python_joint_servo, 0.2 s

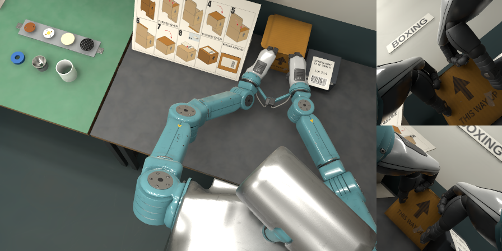R joints 42 -1 -47 55 -56 -25 85, 667 3 922, 68 15 -71, 70 16 70, 34, tips 15 -17 121, 19 30 88, 4 34 84. L joints 56 10 -90 45 107 48 -35, 685 70 931, 86 -18 -47, -46 10 -88, 19, tips 3 9 122, 21 -27 85, 10 -23 70. Torso joints 370. Base. Camera -48 136 2102, 30 10 -95, 32 -95 0
right.servo_j([0.730, -0.010, -0.822, 0.967, -0.976, -0.433, 1.487])
right.gripper.move(0.034)
right.move_thumb(0.015, -0.017, 0.121)
right.move_index(0.019, 0.030, 0.088)
right.move_middle(0.004, 0.034, 0.084)
left.servo_j([0.977, 0.174, -1.565, 0.781, 1.861, 0.845, -0.610])
left.gripper.move(0.019)
left.move_thumb(0.003, 0.009, 0.122)
left.move_index(0.021, -0.027, 0.085)
left.move_middle(0.010, -0.023, 0.070)
torso.move(0.370)
base.move(0.000, 0.000, 0.000)

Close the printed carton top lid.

right.servo_j([0.729, -0.007, -0.821, 0.966, -0.976, -0.434, 1.487])
right.gripper.move(0.037)
right.move_thumb(0.016, -0.017, 0.121)
right.move_middle(0.004, 0.039, 0.093)
left.servo_j([0.990, 0.105, -1.596, 0.618, 1.810, 0.817, -0.484])
left.gripper.move(0.004)
left.move_thumb(0.000, 0.003, 0.123)
left.move_index(0.021, -0.027, 0.086)
left.move_middle(0.011, -0.022, 0.071)
